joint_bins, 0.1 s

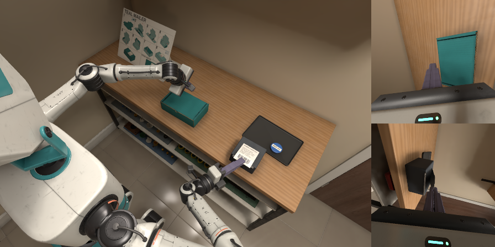R joints 81 73 -123 132 -25 -85 24, 503 -389 910, 92 -36 -16, 17 0 98, 0. L joints 97 0 -96 54 70 -70 -31, 696 -9 949, 56 0 -83, -83 0 -56, 0. Torso joints 304. Base. Camera 105 -419 1701, 44 34 -83, 59 -81 -2

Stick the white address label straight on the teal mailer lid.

129 120 133 131 136 120 123 0 128 128 128 128 128 128 128 0 128 128 128 128
